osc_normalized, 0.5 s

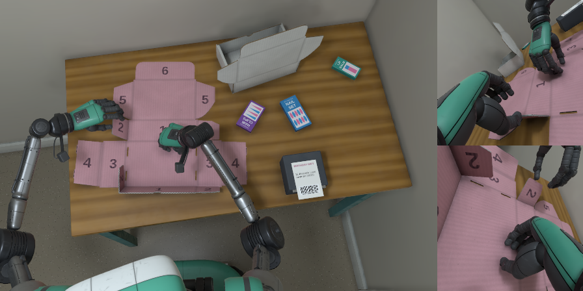R 546 -26 819, -3 -6 -100, 43 90 -7, 23, tips 15 28 124, 21 66 125, 4 66 125, -12 66 122, -28 69 109. L 623 157 886, 19 -43 -88, -35 81 -47, 35, tips 18 -27 123, 21 -77 125, 4 -77 125, -12 -77 122, -27 -79 109. Base. Camera 127 -153 2111, 31 -1 -95, -5 -100 0

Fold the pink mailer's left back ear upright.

[0.000, 0.000, 0.000, 0.000, 0.000, 0.000, 0.42, 0.000, 0.000, 0.000, 0.000, 0.000, 0.000, 0.000, 0.000, 0.000, 0.000, 0.000, 0.000, 0.000, 0.000, 0.000, 0.008, 0.105, 0.041, 0.000, 0.000, 0.000, 0.05, -0.023, 0.054, 0.003, 0.000, 0.000, 0.000, 0.000, 0.000, 0.000, 0.000, 0.000, 0.000, 0.000, 0.000, 0.000, 0.000, 0.000, 0.000]
